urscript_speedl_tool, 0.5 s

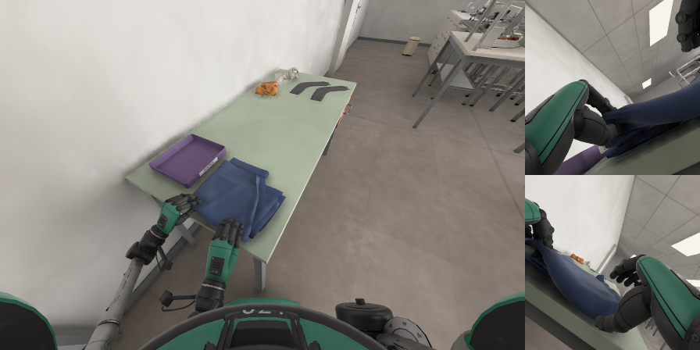R -108 529 225, 14 58 80, 12 -82 57, 68, tips 15 5 125, 21 88 126, 4 89 126, -12 89 121, -28 90 109. L -234 533 345, 58 31 76, -19 95 -25, 4, tips 16 -33 125, 21 -52 126, 6 -53 126, -13 -49 122, -28 -49 109. Base. Head 0 46. Camera 1389, 0 75 66, 100 0 0

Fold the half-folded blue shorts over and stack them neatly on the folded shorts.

speedl(in_tool([0.000, 0.000, 0.000, 0.00, 0.00, 0.00]), a=5) # right
rq_move(74) # right
set_thumb([0.000, 0.000, 0.000]) # right
set_index([0.000, 0.000, 0.000]) # right
set_middle([0.000, 0.000, 0.000]) # right
set_ring([0.000, 0.000, 0.000]) # right
set_little([0.000, 0.000, 0.000]) # right
speedl(in_tool([-0.001, -0.007, 0.011, 0.00, 0.00, 0.00]), a=5) # left
rq_move(255) # left
set_thumb([0.000, 0.000, 0.000]) # left
set_index([0.000, 0.000, 0.000]) # left
set_middle([0.000, 0.000, 0.000]) # left
set_ring([0.000, 0.000, 0.000]) # left
set_little([0.000, 0.000, 0.000]) # left
set_base([0.000, 0.000, 0.000])
set_head([0.00, 0.00])
